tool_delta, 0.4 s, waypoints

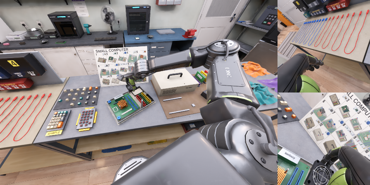R -50 432 444, 0 100 0, -49 0 87, 52, tips 15 12 125, 24 80 125, 6 80 125, -10 42 56, -22 42 51. L -568 352 -11, 0 100 0, 89 0 -46, 96, tips 15 12 123, 21 -106 124, 4 -106 125, -13 -107 122, -28 -104 102. Base. Head -28 48. Camera 571, 0 74 67, 100 0 0

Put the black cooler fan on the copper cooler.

R590470524501499490485t501525496i499488498m500487497r500500500l500500500 L499499501 B500500500
